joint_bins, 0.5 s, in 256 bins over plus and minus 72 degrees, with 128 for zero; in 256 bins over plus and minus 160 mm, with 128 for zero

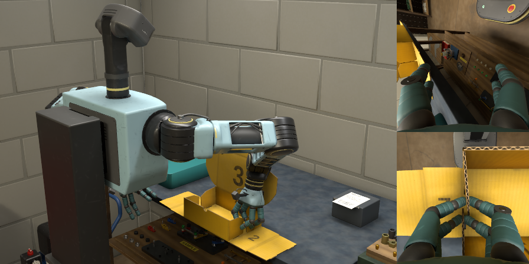R joints 87 28 -123 86 103 -64 -36, 424 -137 878, -24 1 -97, 3 100 0, 0, tips 19 0 125, 19 14 127, -19 7 123, -19 -6 125. L joints 40 77 -97 84 164 -41 -132, 341 328 817, 21 -72 -66, -18 63 -75, 112, tips 19 66 131, 19 -66 131, -19 -66 131, -19 66 131. Torso joints 799. Base. Camera -669 -1120 1669, 64 71 -30, 74 -67 -1

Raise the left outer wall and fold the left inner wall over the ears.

128 128 128 128 128 128 128 0 128 128 128 128 128 128 128 128 128 128 128 128 96 113 163 124 114 138 135 255 128 128 128 128 128 128 128 128 128 128 128 128 128 128 128 128
